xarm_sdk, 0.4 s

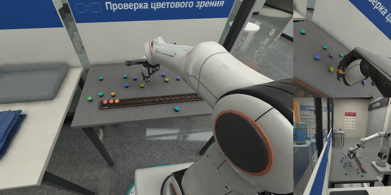R 612 78 79, 5 -1 -100, 100 0 5, 14, tips 22 48 177, 34 83 178, 9 85 178, -14 61 79, -31 59 72. Base. Camera 20 148 564, 67 -8 -73, -11 -99 0
arm.set_servo_cartesian([611.6, 77.8, 79.5, 176.9, 0.5, 89.9])
arm.set_gripper_position(89)
arm.move_thumb(21.7, 48.4, 177.0)
arm.move_index(33.7, 82.8, 177.8)
arm.move_middle(8.9, 85.3, 178.3)
arm.move_ring(-14.3, 61.0, 79.5)
arm.move_little(-31.5, 59.4, 72.1)
base.move(0.0, 0.0, 0.0)

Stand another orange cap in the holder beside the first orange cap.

arm.set_servo_cartesian([551.7, 160.3, 78.9, 177.6, 0.2, 90.2])
arm.set_gripper_position(1)
arm.move_thumb(21.7, 58.8, 174.0)
arm.move_index(33.2, 78.9, 176.2)
arm.move_middle(8.6, 79.0, 175.6)
arm.move_ring(-14.8, 60.7, 79.9)
arm.move_little(-30.7, 59.4, 72.4)
base.move(-0.2, 0.0, 0.0)
